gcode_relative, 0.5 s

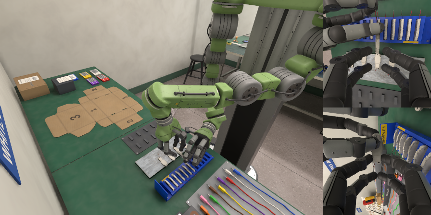R 534 49 96, 95 25 -20, -21 0 -98, 11, tips 18 -14 146, 18 13 146, -18 7 144, -18 -7 144. L 544 -24 100, -21 20 -96, 98 1 -21, 17, tips 19 17 146, 18 -16 146, -18 -17 147, -18 17 146. Base. Camera 897 277 636, -55 -60 -59, -75 66 2

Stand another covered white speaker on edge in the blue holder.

T1 G91 G1 X0.0 Y0.0 Z0.0 A0.0 B0.0 C0.0 S0.0
T2 G91 G1 X-0.5 Y0.1 Z-1.3 A0.0 B0.0 C0.0 S4.5
T2 M100 (thumb) 0.0 -7.2 0.4
T2 M100 (index) 0.0 6.9 0.1
T2 M100 (middle) 0.0 8.8 0.1
T2 M100 (ring) 0.0 -8.5 0.1
